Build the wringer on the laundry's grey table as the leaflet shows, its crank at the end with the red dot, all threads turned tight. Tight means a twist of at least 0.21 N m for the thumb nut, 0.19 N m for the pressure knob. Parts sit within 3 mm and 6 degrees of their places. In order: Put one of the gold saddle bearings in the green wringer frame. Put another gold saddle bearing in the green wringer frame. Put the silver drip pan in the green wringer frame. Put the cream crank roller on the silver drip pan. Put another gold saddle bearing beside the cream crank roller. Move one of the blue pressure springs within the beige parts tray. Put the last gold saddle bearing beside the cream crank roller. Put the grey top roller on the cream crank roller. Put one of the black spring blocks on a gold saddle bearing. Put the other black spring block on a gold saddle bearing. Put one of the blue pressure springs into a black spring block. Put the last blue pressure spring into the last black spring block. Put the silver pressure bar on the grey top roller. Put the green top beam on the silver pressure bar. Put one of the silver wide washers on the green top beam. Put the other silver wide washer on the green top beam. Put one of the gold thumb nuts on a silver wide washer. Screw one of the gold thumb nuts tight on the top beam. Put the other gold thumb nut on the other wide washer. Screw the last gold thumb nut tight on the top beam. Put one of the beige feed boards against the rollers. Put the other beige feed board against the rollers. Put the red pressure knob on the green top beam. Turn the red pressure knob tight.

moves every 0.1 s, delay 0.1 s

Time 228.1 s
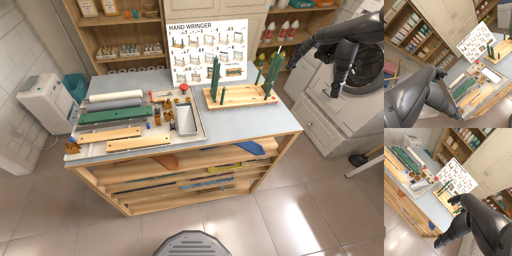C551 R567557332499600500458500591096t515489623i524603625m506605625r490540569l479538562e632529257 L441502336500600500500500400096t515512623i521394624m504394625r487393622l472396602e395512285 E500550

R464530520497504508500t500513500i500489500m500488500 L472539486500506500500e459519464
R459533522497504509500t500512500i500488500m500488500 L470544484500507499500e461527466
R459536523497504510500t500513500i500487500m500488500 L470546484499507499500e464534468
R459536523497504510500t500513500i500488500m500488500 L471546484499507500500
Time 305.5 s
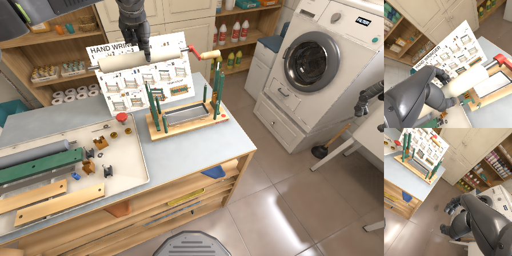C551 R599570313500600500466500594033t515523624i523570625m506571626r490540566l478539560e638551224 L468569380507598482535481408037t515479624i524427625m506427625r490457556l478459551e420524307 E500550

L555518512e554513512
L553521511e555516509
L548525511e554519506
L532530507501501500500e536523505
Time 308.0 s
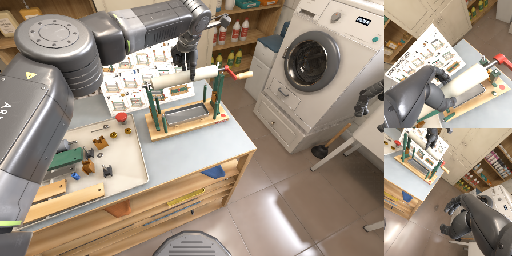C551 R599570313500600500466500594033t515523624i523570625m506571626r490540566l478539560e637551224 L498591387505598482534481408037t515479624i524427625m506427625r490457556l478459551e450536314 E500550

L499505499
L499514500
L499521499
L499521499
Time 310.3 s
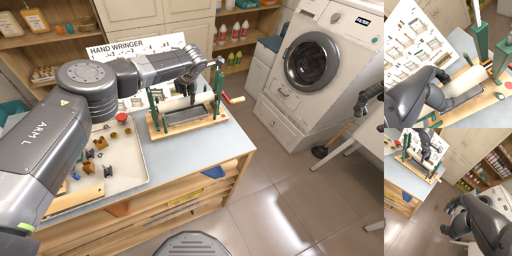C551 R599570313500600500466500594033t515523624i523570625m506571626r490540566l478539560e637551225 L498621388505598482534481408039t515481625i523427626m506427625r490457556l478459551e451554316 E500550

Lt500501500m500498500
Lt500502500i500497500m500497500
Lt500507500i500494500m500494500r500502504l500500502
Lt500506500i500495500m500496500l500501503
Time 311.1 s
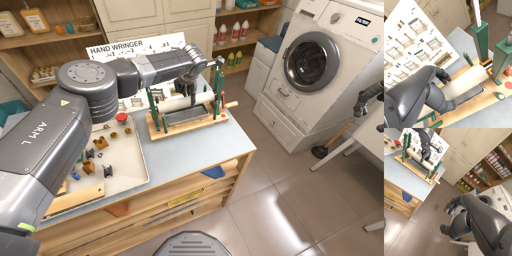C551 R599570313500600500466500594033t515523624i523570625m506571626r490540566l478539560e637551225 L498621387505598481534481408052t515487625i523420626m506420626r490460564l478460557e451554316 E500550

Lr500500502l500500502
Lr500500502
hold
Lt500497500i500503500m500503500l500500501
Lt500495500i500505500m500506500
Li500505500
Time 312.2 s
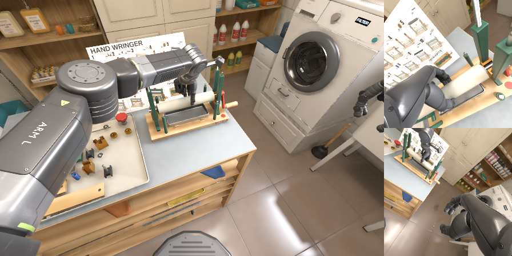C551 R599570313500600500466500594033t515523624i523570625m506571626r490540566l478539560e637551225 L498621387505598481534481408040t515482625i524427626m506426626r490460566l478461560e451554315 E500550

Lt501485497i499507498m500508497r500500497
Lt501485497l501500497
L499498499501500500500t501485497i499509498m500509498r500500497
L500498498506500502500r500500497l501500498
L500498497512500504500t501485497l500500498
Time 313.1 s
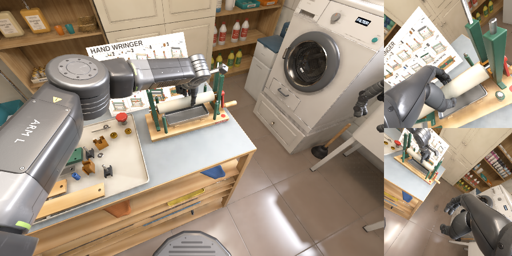C551 R599570313500600500466500594033t515523624i523570625m506571626r490540566l478539560e637551225 L498621387499600499535500406038t515481624i524428625m507428626r490460559l479461554e447552316 E500550

L501499495515500505500e506492500
L500499496514500505500r499499498l500499498e506497500
L500499497510500503500e505499500
hold
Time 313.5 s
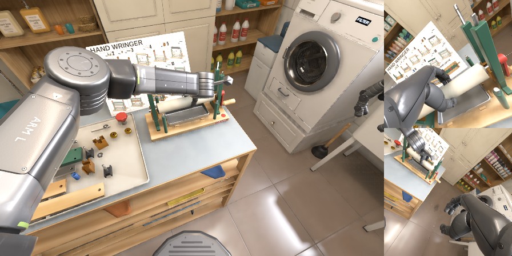C551 R599570313500600500466500594033t515523624i523570625m506571626r490540566l478539560e637551225 L499621387490597522534524409038t515481624i524428625m507428626r490459557l478459552e448549316 E500550

Lr500498499l500499499
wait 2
Lt501492499i500504499m500504499
Lt501500500i500500501m500501500r500501500
Lt500501500i500499500m500499500
Lt500501500i500498500m500498500
Lt500502500m500498500
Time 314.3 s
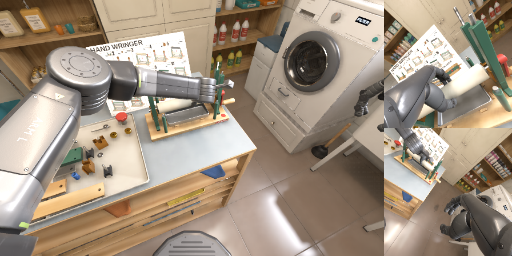C551 R599570313500600500466500594033t515523624i523570625m506571626r490540566l478539560e637551225 L499621387490597524534526409041t515483624i524426626m507426626r490458556l478458551e448549316 E500550

Lt500503500i500497500m500497500
Lt500505500i500494500m500494500r500501502l501502503
Lt500503500r500501506l500501503
Lr500501505l500501504
Ll500501503
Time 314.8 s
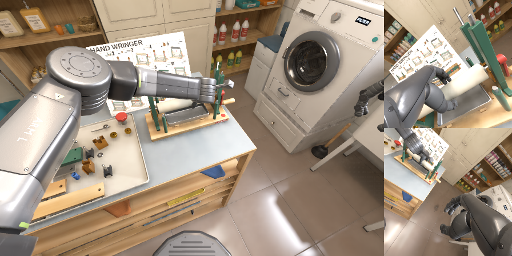C551 R599570313500600500466500594033t515523624i523570625m506571626r490540566l478539560e637551225 L499621387490597524534526409051t515487624i524421626m507420626r490459558l478459553e448549316 E500550

Lr500500502l501502504
Lr500500502
Lr500500502l501501504
Lr500500502l500500502
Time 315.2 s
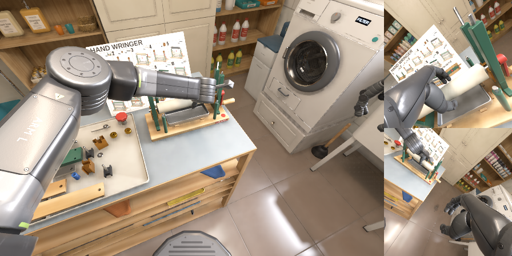C551 R599570313500600500466500594033t515523624i523570625m506571626r490540566l478539560e637551225 L499621387490597524534526409053t515487624i524420626m507419626r490459563l479461557e448549316 E500550

Lr500500502
R497500500t500497500i501503500m500503500 L499496499r500500502
R486506506499500502500t500495500i501506500m500505500 L499482499r500500502
R473514512498501505500i500505500 L497465498
R461521519497501507500 L488453492499502500500
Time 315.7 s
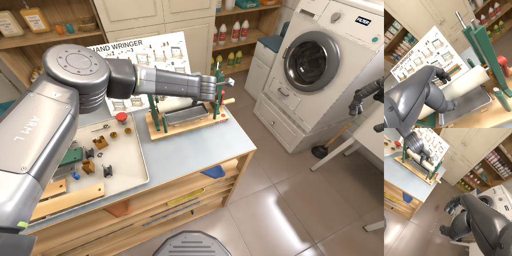C551 R596571314498600499466500594040t515520624i524574626m506574626r490540566l478539560e637551226 L499617386490597524534526409053t515487624i524420626m507419626r490459566l478461559e448548316 E500550

R456524522498501508500 L477453484498504500500e466462494
R452525523498501508500 L468454478497506499500
R453525522498501508500 L464457474497507499500
R453526522497501509500 L461460472497508499500
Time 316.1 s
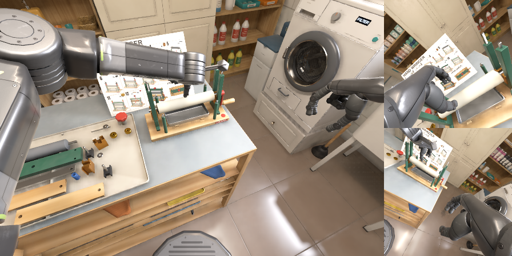C551 R579581323487599496468500595043t515518624i523576626m506575626r490540566l478539560e638550238 L490599380492597522529524407053t515487624i524420626m507419626r490459566l478461559e435534313 E500550

R454526523497501509500 L460462470497508499500
R453526524498501509500 L459464470497508499500e446476472
R454526523498501508500 L459466469496509499500e448479468
R454526522498501508500 L457468469496509500500e448484464
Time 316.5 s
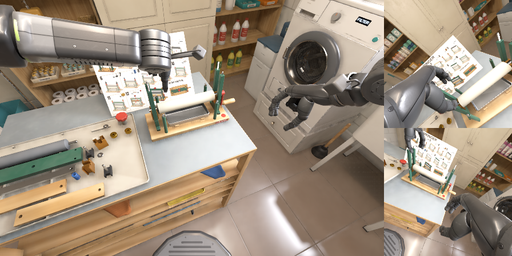C551 R561592332476597492468500595043t515518624i523576626m506575626r490540566l478539560e635553255 L475585369495598520518520404053t515487624i524420626m507419626r490459566l478461559e414524305 E500550

R454526522498501509500e483511541 L456469468496509500500e446491460
R453526523498501509500 L455472467496509500500e448496457
R454525523498501508500 L454474466496509499500e450502453
R458523520498501507500 L453477465496509499500e452508450
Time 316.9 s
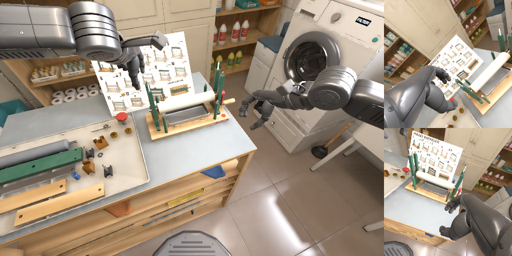C551 R543602341465593488469501595043t515518624i523576626m506575626r490540566l478539560e629558271 L459574357497599516506516401053t515487624i524420626m507419626r490459566l478461559e394520290 E500550

R466519516499501506500 L452480465496510500500e455515448
R480510510500501504500 L452483464496510500500e460520448
L452486464495510500500
L452490463495510500500
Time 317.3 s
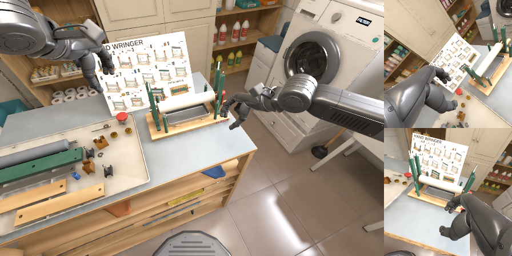C551 R531609347458590486470500595043t515518624i523576626m506575626r490540566l478539560e622563282 L441567343500599511494511401053t515487624i524420626m507419626r490459566l478461559e377525269 E500550

L452494463496510501500
L452498464496510501500
L451501464496510501500
L452505465495510501500
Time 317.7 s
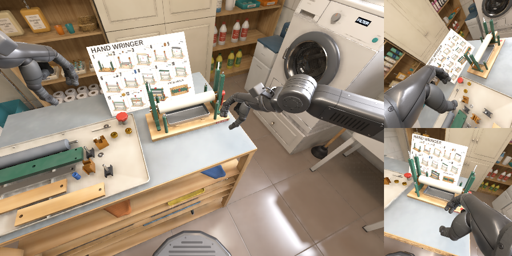C551 R531609347458590487470500595043t515518624i523576626m506575626r490540566l478539560e622563282 L422565329501600506480506402053t515487624i524420626m507419626r490459566l478461559e366539250 E500550

L453509466495510501500
L458510469496509501500
L465509475497507501500
L480505485498504501500
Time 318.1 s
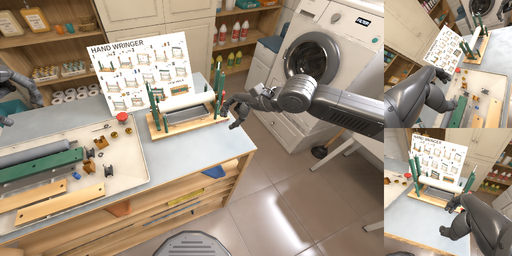C551 R531609347458590487470500595043t515518624i523576626m506575626r490540566l478539560e622563282 L405568316500600502468502405053t515487624i524420626m507419626r490459566l478461559e363554233 E500550

L493501494
hold
L501499501
hold
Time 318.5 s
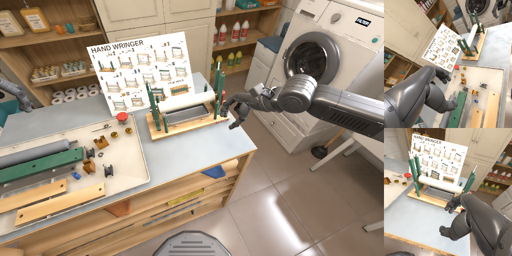C551 R531609347458590487470500595043t515518624i523576626m506575626r490540566l478539560e622563282 L401569313500600500466500406053t515487624i524420626m507419626r490459566l478461559e364558229 E500550

hold
L501499500
R501499499 L502499501
hold
hold
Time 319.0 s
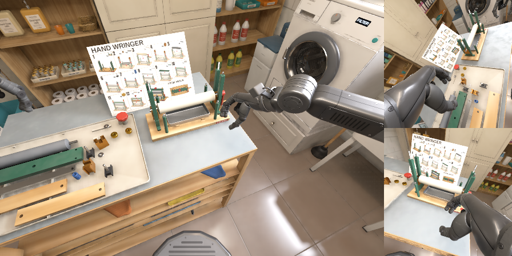C551 R531609347458590487470500595043t515518624i523576626m506575626r490540566l478539560e622563282 L401569314500600500466500406053t515487624i524420626m507419626r490459566l478461559e364558230 E500550

hold
B500500501
B499502509
B499505524
B498509542
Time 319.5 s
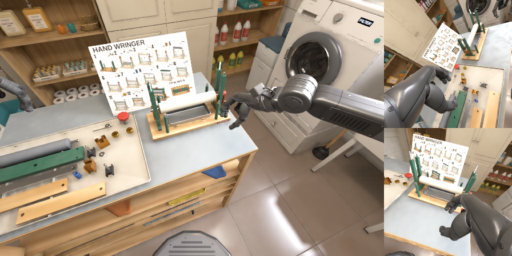C551 R531609347458590487470500595043t515518624i523576626m506575626r490540566l478539560e623563281 L401569314499600500466500406053t515487624i524420626m507419626r490459566l478461559e363558231 E500550

L499500499 B497512556
B496514567
B496515571
B497515571
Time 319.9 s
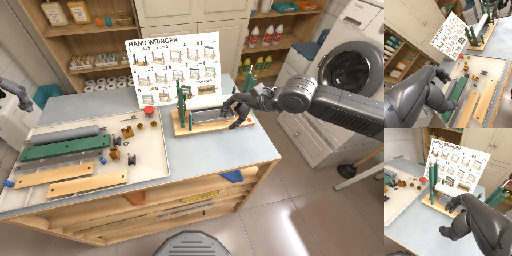C551 R531609347458590487470500595043t515518624i523576626m506575626r490540566l478539560e623563282 L401569314500600500466500406053t515487624i524420626m507419626r490459566l478461559e364558230 E500550

B497514567
B497511557
B498508541
B499505524
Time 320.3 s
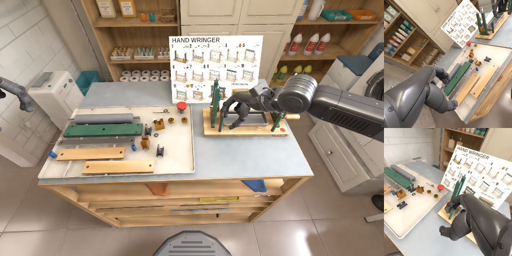C551 R532608347458590487470500595043t515518624i523576626m506575626r490540566l478539560e623563282 L402569314500600500466500406053t515487624i524420626m507419626r490459566l478461559e364558230 E500550

R503500500
hold
hold
hold
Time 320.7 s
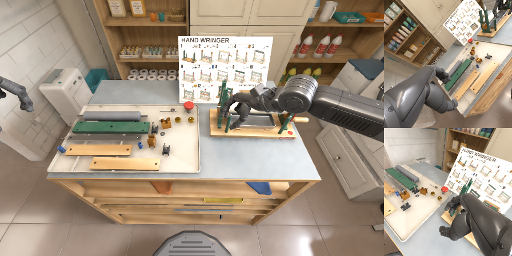C551 R532609347458590487470500595043t515518624i523576626m506575626r490540566l478539560e622563282 L402569314500600500466500406053t515487624i524420626m507419626r490459566l478461559e364557230 E500550

hold
hold
hold
hold
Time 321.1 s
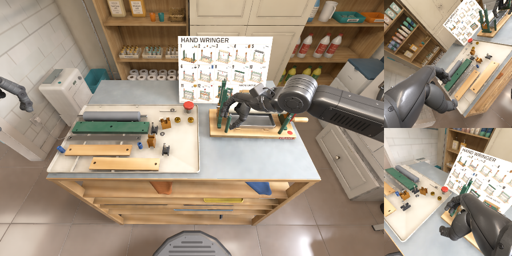C551 R531609347458590487470500595043t515518624i523576626m506575626r490540566l478539560e622563282 L401569314500600500466500406053t515487624i524420626m507419626r490459566l478461559e364558230 E500550

R489503492500500501500
R476508483499500502500
R462513479499500503500
R455515482499500504500
R450516491499500504500
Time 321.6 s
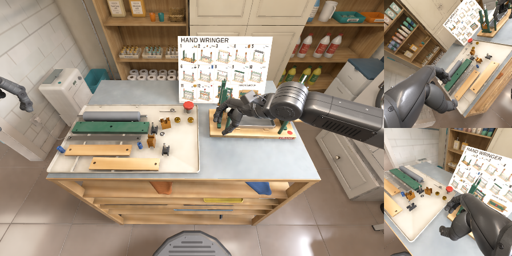C551 R521612341456589486470500595043t515518624i523576626m506575626r490540566l478539560e618568287 L401569314500600500466500406053t515487624i524420626m507419626r490459566l478461559e363558230 E500550

R449516502499501504500e466520528
R451515515499501504500
R454515524499501504500
R458513532499500504500
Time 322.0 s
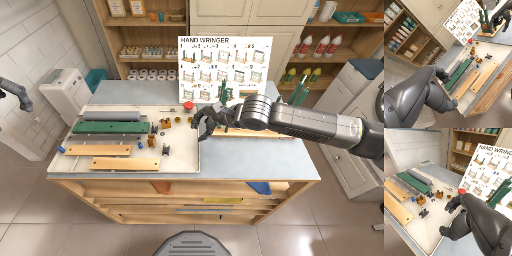C551 R504618341452586485471500596043t515518624i523576626m506575626r490540566l478539560e608574295 L401569314500600500466500406053t515487624i524420626m507419626r490459566l478461559e364558230 E500550

R463512537500500503500
R466511542500500503500
R469510544500501503500
R471508547500501503500e455499518
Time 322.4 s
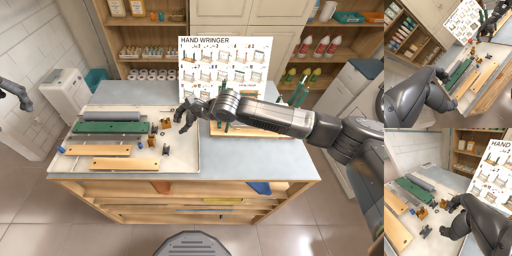C551 R486624357448584483470500596043t515518624i523576626m506575626r490540566l478539560e587579306 L401569314500600500466500406053t515487624i524420626m507419626r490459566l478461559e364557230 E500550

R474509545500501502500
R481514536
R489520522500501501500
R497516510
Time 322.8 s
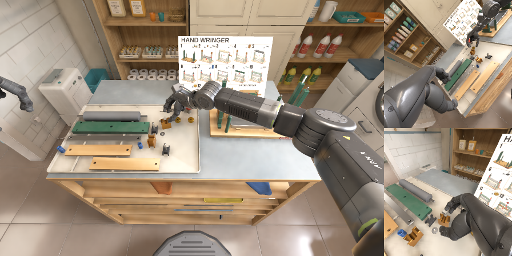C551 R477628371446582483471501596043t515518624i523576626m506575626r490540566l478539560e574579310 L402569314500600500466500406053t515487624i524420626m507419626r490459566l478461559e364557229 E500550

hold
hold
R502499500
hold
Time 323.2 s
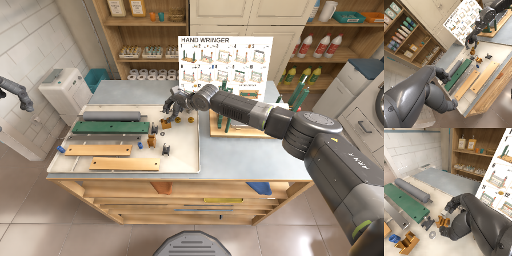C551 R475632374445582483471501596043t515518624i523576626m506575626r490540566l478539560e570581309 L402569314500600500466500406053t515487624i524420626m507419626r490459566l478461559e364557230 E500550

hold
R500506499
R501514499501500500500
R501518498
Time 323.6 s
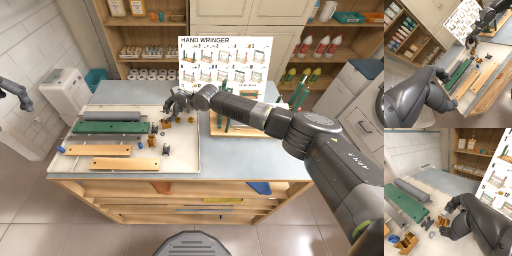C551 R475634374445582483472500596043t515518624i523576626m506575626r490540566l478539560e569583309 L402569314500600500466500406053t515487624i524420626m507419626r490459566l478461559e364557230 E500550

R502516499
R501515499
R501514500
R501509500
